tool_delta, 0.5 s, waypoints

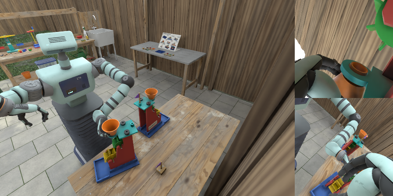R -473 406 408, -8 100 4, 75 3 66, 34, tips 13 16 104, 20 63 105, 6 62 105. L -201 546 481, 85 -37 -38, 40 -1 91, 59, tips 13 -3 105, 20 -71 106, 5 -78 106. Base. Camera 867, -2 59 81, 100 3 0

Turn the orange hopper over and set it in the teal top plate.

R500500500500500500501t500500500i500500500m500500500 L505500497500500500503t500501500i500498500m500499500 B500500500
